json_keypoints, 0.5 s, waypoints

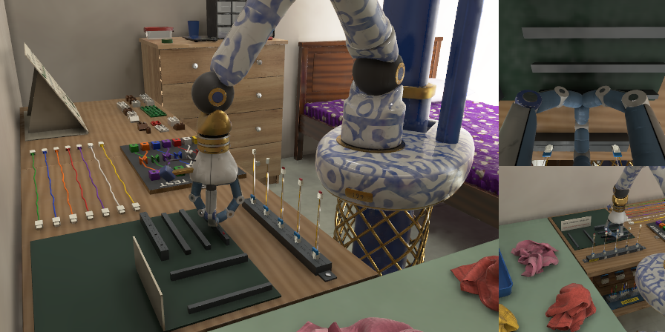R 458 -167 21, 1 0 -100, -88 -47 -1, 0, tips 0 -7 133, 7 4 134, -7 4 133. Camera 1073 298 430, -79 -50 -36, -54 84 1
{"arm": {"points": [457.5, -167.0, 140.8, 467.1, -162.3, 20.8, 449.5, -171.7, 20.7], "thumb": [0.0, -7.3, 133.5], "index": [6.8, 4.2, 133.8], "middle": [-6.9, 4.0, 133.4]}}

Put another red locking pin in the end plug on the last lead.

{"arm": {"points": [386.6, -165.9, 230.5, 395.5, -161.6, 110.5, 377.9, -171.0, 110.6], "thumb": [0.0, -3.6, 131.2], "index": [1.9, 1.1, 130.5], "middle": [-2.9, 0.9, 130.4]}}
